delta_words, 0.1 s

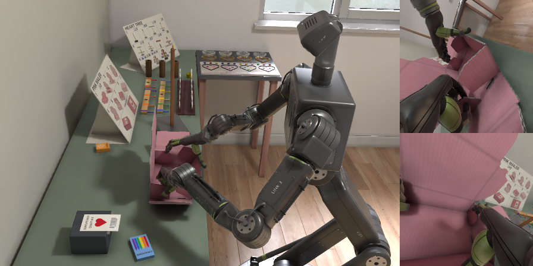R -22 921 1414, -18 98 -11, -90 -12 42, 96, tips 15 -37 106, 21 130 107, 4 131 109, -13 131 105, -31 125 83. L -93 944 1241, -49 87 12, -6 11 -99, 0, tips 16 -38 107, 19 -51 109, 6 -46 61, -10 -43 56, -22 -42 51. Base. Camera 1755, 2 49 87, 100 -4 0

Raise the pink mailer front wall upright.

R left 1 down 3 near 1 tipaway 0t504500500i500500501m500500500r500500500l500500500 L right 3 down 11 tipright 1 open 1t505477484i505521482m500502502r500501500l501501501 B500500500
